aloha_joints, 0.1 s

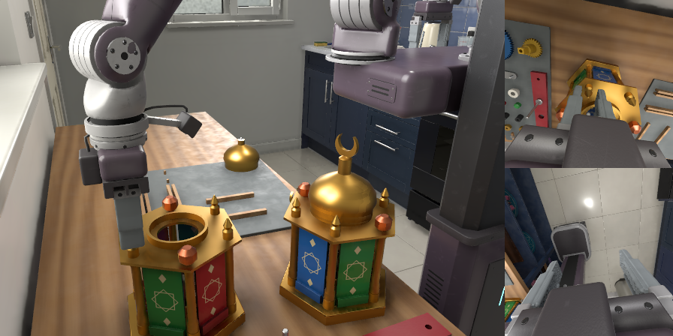R joints 13 0 22 123 0 35 -13, 329 -247 328, 0 0 -100, 0 -100 0, 94. L joints 111 55 13 68 0 43 -23, -125 662 185, -1 1 -100, 100 -4 -1, 23. Torso joints 858. Base. Camera -602 691 464, 85 -36 -39, -39 -92 0
[1.945, 0.956, 0.234, 1.183, -0.001, 0.754, -0.409, 0.25, 0.221, 0.008, 0.381, 2.147, 0.001, 0.607, -0.221, 1.00, 0.858, 0.000, 0.000, 0.000]

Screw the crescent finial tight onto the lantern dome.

[1.946, 0.910, 0.224, 1.202, -0.001, 0.794, -0.411, 0.25, 0.221, 0.008, 0.382, 2.147, 0.001, 0.606, -0.222, 1.00, 0.858, 0.000, 0.000, 0.000]
